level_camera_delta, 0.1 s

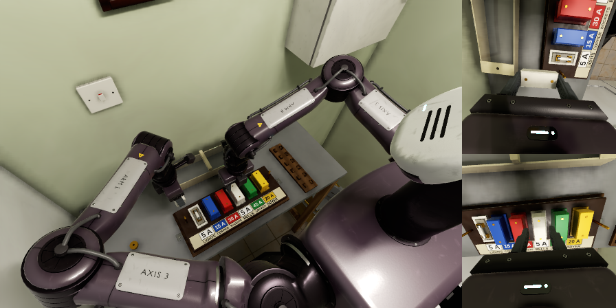R 27 774 402, -1 100 2, 86 0 51, 42. L -170 747 353, 8 100 5, 51 1 -86, 71. Base. Camera 1734, 1 82 57, 100 -2 0

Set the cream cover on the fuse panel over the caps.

R479487524507501504488 L536498476504500491490 B500500500
